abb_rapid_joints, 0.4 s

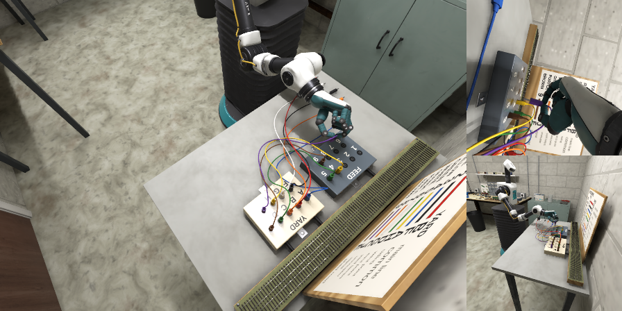R joints 39 14 90 11 -47 -65, 711 -366 112, 70 -59 -41, 69 71 16, 0, tips 17 39 106, 21 53 107, 7 45 63, -10 43 56, -22 42 51. Torso joints 270. Base. Camera 829 -791 694, -40 26 -88, 62 78 -5
MoveAbsJ [38.8,13.9,90.4,10.6,-46.8,-64.5], vmax, fine, tool0;
g_MoveTo 0.0;
Set_thumb [17.4,39.0,105.9];
Set_index [20.6,53.4,107.5];
Set_middle [6.5,44.7,62.6];
Set_ring [-9.9,42.7,56.1];
Set_little [-21.9,42.1,50.7];
Set_torso [269.6];
Set_base [0.0,0.0,0.0];

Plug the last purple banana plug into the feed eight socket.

MoveAbsJ [39.7,15.0,82.9,15.2,-35.8,-76.2], vmax, fine, tool0;
Set_thumb [18.9,49.0,100.4];
Set_index [20.7,44.0,101.9];
Set_middle [6.5,44.4,63.3];
Set_ring [-10.1,42.1,56.0];
Set_little [-21.6,42.1,50.6];
Set_base [0.0,0.1,0.0];
